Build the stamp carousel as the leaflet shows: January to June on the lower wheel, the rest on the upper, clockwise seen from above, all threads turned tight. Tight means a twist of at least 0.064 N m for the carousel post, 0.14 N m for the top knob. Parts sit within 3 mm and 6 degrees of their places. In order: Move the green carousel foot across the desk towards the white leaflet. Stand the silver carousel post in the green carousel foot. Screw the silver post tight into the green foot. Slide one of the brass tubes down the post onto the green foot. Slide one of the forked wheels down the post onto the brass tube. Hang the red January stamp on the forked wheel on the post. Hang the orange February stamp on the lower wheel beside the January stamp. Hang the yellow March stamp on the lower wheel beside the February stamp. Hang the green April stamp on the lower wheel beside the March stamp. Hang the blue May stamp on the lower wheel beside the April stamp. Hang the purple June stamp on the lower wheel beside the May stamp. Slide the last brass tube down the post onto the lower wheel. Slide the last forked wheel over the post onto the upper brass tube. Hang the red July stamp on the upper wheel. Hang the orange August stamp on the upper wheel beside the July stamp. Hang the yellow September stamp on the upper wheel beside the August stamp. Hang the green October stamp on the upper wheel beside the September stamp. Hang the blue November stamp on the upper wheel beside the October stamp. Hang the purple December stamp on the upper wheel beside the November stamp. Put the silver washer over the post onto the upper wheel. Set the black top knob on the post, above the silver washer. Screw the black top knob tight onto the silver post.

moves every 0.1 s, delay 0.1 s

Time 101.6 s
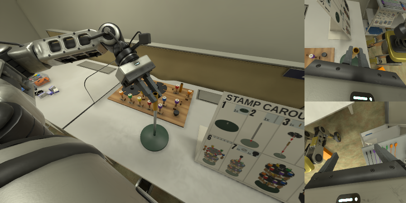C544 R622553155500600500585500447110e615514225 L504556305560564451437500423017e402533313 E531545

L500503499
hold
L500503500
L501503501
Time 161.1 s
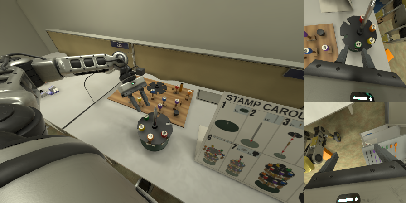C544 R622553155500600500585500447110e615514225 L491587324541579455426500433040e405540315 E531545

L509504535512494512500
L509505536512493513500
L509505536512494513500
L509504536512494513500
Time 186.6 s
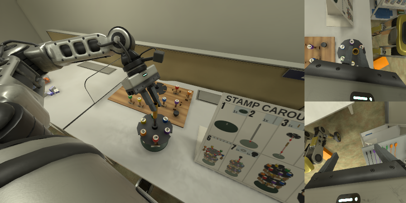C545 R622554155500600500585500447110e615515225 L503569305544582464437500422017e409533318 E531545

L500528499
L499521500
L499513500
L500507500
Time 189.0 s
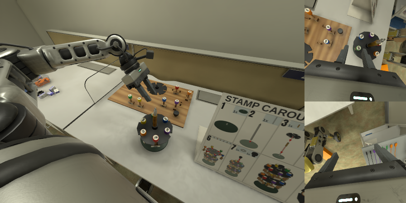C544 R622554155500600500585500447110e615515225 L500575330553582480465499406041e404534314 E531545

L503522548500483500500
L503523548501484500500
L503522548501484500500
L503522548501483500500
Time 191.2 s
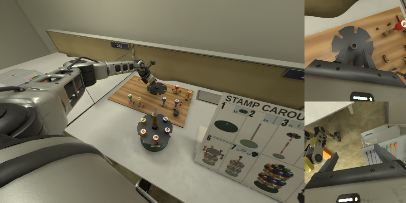C545 R622554155500600500585500447110e615515225 L507611400548583528551500414044e437548330 E531545

L503505504
L504508505
L506511505
L507512505
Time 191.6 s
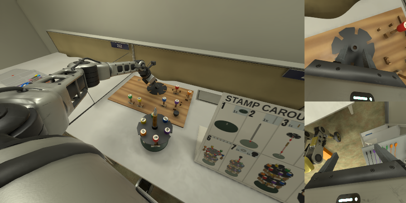C545 R622554155500600500585500447110e615515225 L508613402548583528551500414044e440549330 E531545

L505509504
L503504502500499499460
L501501500500499499460
L500501500500500500474
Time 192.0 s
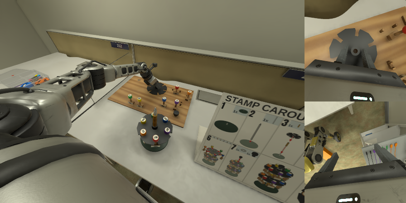C545 R622554155500600500585500447110e615515225 L510616403549583529551499414026e444551330 E531545

L500501500
hold
hold
hold
L500491500
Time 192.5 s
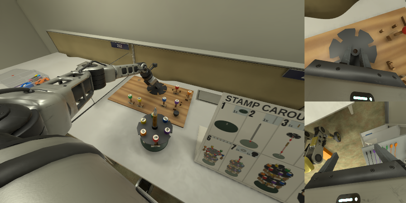C544 R622554155500600500585500447110e615515225 L511616403549582529551499414025e445552330 E531545

L500480499
L500470495501503500500
L499468488500506500500
L498470477500510500500
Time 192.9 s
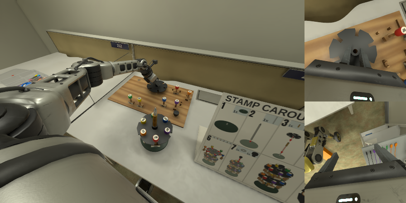C545 R622554155500600500585500447110e615515225 L510609402549583528550500413025e441548331 E531545

L498471466500513499500
L498471459500515499500
L498469456499516500500
L498468455499516500500
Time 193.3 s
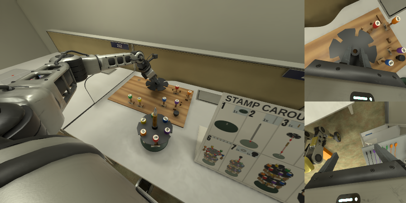C545 R622554155500600500585500447110e615515225 L509596389554582520534500406025e429542328 E531545

L498468455500516500500
L498468455500516500500
L498468455499516500500
L497468455499516500500
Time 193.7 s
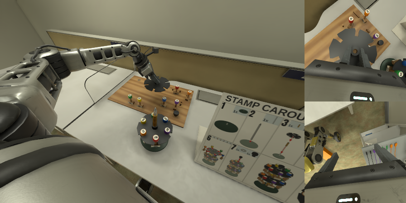C545 R622554155500600500585500447110e615515225 L508583370556582507511501401025e418537324 E531545

L497467455499516500500e486487493
L498467455499516500500
L498468455499516500500
L498468455500516499500
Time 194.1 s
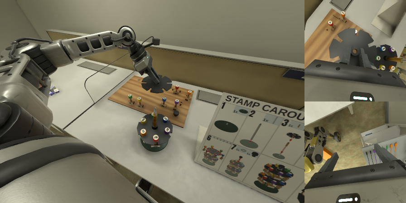C544 R622554155500600500585500447110e615515225 L507569351556583494488500401025e412533321 E531545

L497468455500515499500
L497473454499516500500
L497481453499516500500
L498494452499516500500
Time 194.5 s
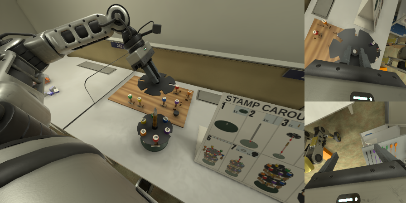C544 R622554155500600500585500447110e615515225 L505556331553582481466501406025e410530319 E531545

L497505452500516500500
L497511458500515500500
L498513467499513500500
L499514480499510500500
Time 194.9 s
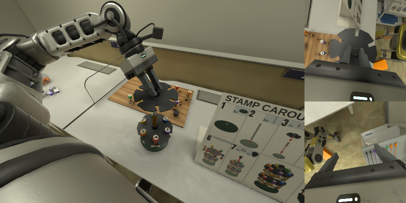C544 R622554155500600500585500447110e615515225 L504557311547583470446501416025e409530318 E531545

L500514490499507500500
L500510497
L500505499
hold
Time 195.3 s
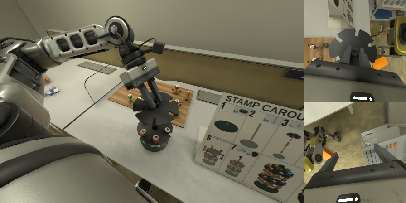C545 R622554155500600500585500447110e615515225 L503562305544582464437500422025e409532319 E531545

hold
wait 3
L500500501
L500501501
L500503500
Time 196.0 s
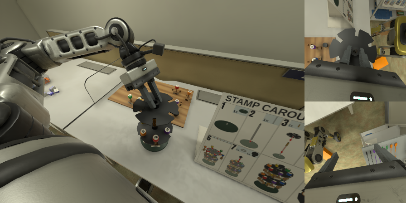C545 R622554155500600500585500447110e615515225 L503563306544582464437500422025e409532319 E531545

L500505499
L499506500
L499506500
L500506500
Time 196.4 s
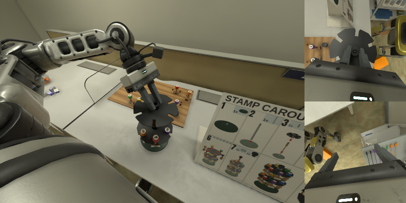C545 R622554155500600500585500447110e615515225 L503565306544582464437500422025e408533318 E531545

L500505500
L500505500
L500505500
L500504500
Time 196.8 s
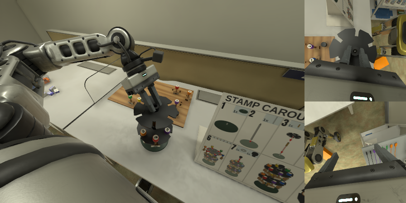C545 R622554155500600500585500447110e615515225 L503567306544582464437500422025e408533318 E531545

hold
hold
hold
L500502500
L500506500
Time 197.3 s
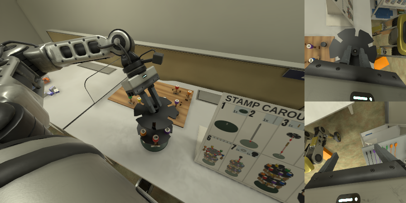C545 R622554155500600500585500447110e615515225 L503568306544582464437500422025e408534318 E531545

L500509500e500498500
L500509500
L500507500
L500505500
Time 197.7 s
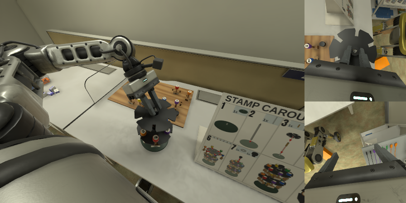C544 R622554155500600500585500447110e615515225 L503572305544582464437500422025e408533318 E531545

hold
L500500500500500500520
hold
hold
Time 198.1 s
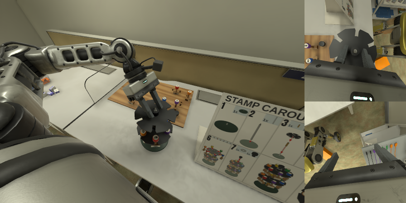C545 R622554155500600500585500447110e615515225 L503573305544582464437500422045e408534318 E531545

hold
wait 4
L496493503
L493485507
L494482512501497501500
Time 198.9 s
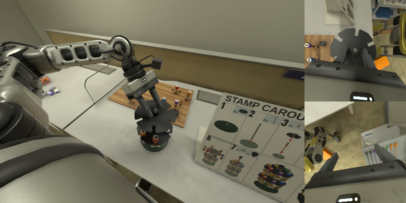C545 R622554155500600500585500447110e615515225 L502571306544582464437500422045e407534317 E531545

L497484517501494501500
L504494526500491501500
L512506534500487501500
L518512540501485501500
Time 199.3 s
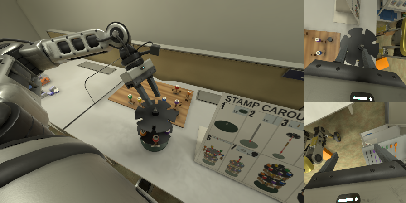C544 R622554155500600500585500447110e615515225 L503566316546583469446499416045e407532317 E531545

L521513543501484501500
L521514545501484501500
L521514545501484501497e521502513
L521514545501484501500e523500513
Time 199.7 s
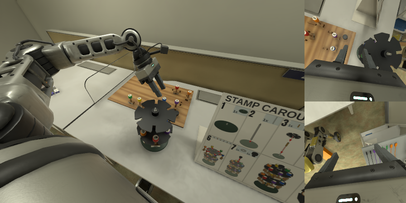C545 R622554155500600500585500447110e615515225 L511572334551584481467499406045e414534322 E531545

L521513546501483501500
L521513546501483501500
L521514546501484502500
L521514546501484502500
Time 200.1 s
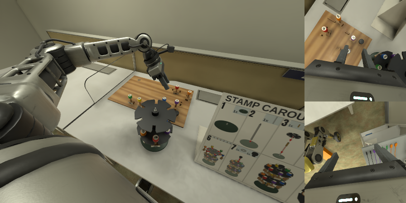C545 R622554155500600500585500447110e615515225 L520578354552585494490499400042e424535327 E531545

L521514546501483501500
L521513545501483501500
L520514543501484501500
L519517536500484502500
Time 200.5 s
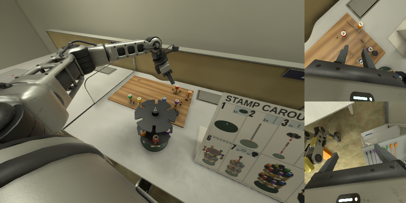C545 R622554155500600500585500447110e615515225 L530583373550586507514500401042e439537332 E531545

L518521529500485502500
L519527521501488501500
L519532513501492500500
L514526507501496500500
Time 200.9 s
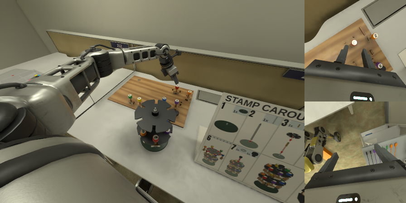C545 R622554155500600500585500447110e615515225 L538594384546588516533500406042e453540333 E531545

L508516504501498500500
L504507501
hold
hold
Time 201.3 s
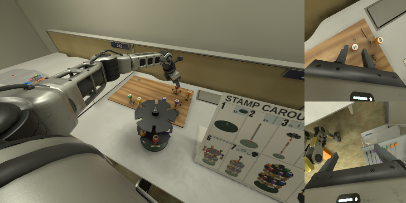C545 R622554155500600500585500447110e615515225 L541600386545587518536500407042e459543332 E531545

hold
hold
L501503501
L503506502
L506511502
